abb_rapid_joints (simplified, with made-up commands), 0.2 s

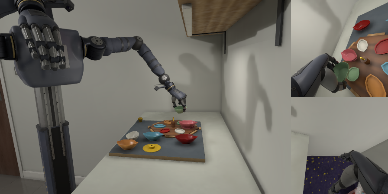R joints 84 34 -63 105 -124 97 -119, 579 -99 1257, 0 -1 -100, 100 -1 0, 96, tips 15 -12 123, 21 106 124, 4 106 125, -13 107 122, -28 104 102. L joints 42 104 -96 93 136 2 -53, 318 675 939, -1 21 -98, -100 -4 0, 31, tips 15 -14 124, 16 -76 125, 6 -45 63, -10 -42 56, -22 -41 51. Torso joints 842. Base. Camera 1072 -217 1250, -76 62 -19, 64 77 -6
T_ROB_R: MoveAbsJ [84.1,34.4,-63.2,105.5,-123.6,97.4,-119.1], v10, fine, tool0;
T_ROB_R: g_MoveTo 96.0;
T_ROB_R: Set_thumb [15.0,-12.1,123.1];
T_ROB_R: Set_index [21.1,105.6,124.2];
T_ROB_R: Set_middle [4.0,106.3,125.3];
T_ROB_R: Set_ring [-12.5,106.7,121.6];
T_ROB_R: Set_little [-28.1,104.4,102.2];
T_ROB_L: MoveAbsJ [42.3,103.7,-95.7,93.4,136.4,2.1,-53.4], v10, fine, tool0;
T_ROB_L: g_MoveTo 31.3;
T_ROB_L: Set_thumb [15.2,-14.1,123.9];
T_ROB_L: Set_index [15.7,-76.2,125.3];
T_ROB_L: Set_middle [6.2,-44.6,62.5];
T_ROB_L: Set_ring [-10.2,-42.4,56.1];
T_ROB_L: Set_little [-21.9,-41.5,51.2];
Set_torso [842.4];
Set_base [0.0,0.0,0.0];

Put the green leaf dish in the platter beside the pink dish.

T_ROB_R: MoveAbsJ [84.4,34.0,-63.3,105.6,-123.7,97.8,-118.7], v10, fine, tool0;
T_ROB_R: Set_thumb [14.9,-12.0,123.1];
T_ROB_L: MoveAbsJ [45.3,99.7,-100.9,89.9,137.1,5.0,-51.4], v150, fine, tool0;
T_ROB_L: g_MoveTo 16.1;
T_ROB_L: Set_thumb [16.7,-25.1,122.9];
T_ROB_L: Set_index [16.5,-65.2,124.0];
T_ROB_L: Set_ring [-10.8,-43.0,56.1];
T_ROB_L: Set_little [-21.4,-41.1,51.7];
Set_base [0.1,0.0,0.0];
